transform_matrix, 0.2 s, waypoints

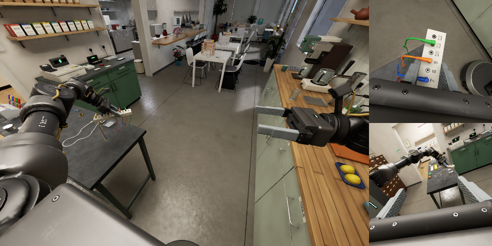R 455 -43 508, -4 99 -10, 98 2 -18, 110. L 565 698 223, 43 -41 -81, -68 -73 0, 39. Head 24 41. Camera 127 35 726, 69 31 -66, 41 -91 0
right matrix: 0.177 0.983 -0.039 0.455 0.108 0.020 0.994 -0.043 0.978 -0.180 -0.102 0.508; gripper: 0.110
left matrix: 0.591 -0.681 0.433 0.565 -0.547 -0.732 -0.405 0.698 0.593 0.003 -0.805 0.223; gripper: 0.039
head: 0.420 0.721

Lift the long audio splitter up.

right matrix: 0.175 0.984 -0.039 0.455 0.107 0.021 0.994 -0.043 0.979 -0.179 -0.101 0.509
left matrix: 0.591 -0.681 0.433 0.565 -0.549 -0.732 -0.402 0.698 0.591 0.000 -0.807 0.225; gripper: 0.000
